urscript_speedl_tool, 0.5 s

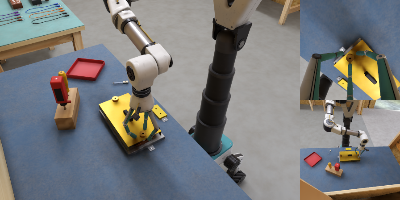R -29 741 640, 0 100 0, -75 0 67, 48, tips 0 -30 199, 26 15 200, -26 15 200. Base. Camera 808, 0 67 75, 100 0 0

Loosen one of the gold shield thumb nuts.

speedl(in_tool([0.000, 0.000, 0.001, 0.00, 0.00, -0.15]), a=5)
rq_move(214)
set_thumb([0.000, 0.020, -0.001])
set_index([-0.018, -0.010, 0.000])
set_middle([0.016, -0.009, -0.001])
set_base([0.000, 0.000, 0.000])
